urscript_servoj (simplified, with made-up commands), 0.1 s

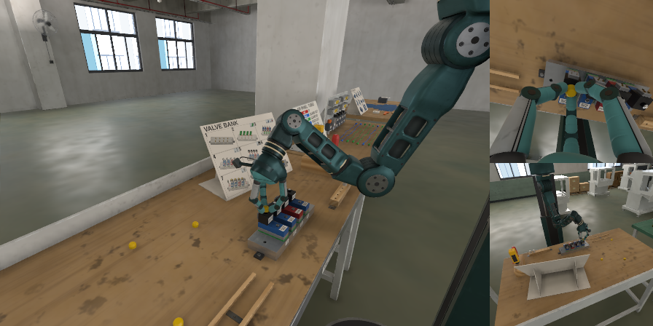R joints -32 13 115 30 -98 140, 380 248 112, 3 0 -100, -11 -99 0, 15, tips 0 -16 152, 14 8 152, -13 8 152. Torso joints 750. Base. Camera 12 731 493, 63 -68 -38, -73 -68 1
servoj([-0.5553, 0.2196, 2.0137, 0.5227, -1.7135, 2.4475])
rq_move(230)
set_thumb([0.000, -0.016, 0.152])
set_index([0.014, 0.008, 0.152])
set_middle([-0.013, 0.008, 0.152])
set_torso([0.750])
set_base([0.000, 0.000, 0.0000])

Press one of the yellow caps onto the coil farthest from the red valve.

servoj([-0.5553, 0.2190, 2.0117, 0.5221, -1.7115, 2.4462])
rq_move(255)
set_thumb([0.000, -0.008, 0.148])
set_index([0.004, 0.001, 0.146])
set_middle([-0.003, 0.001, 0.147])
set_base([0.000, 0.000, -0.0001])
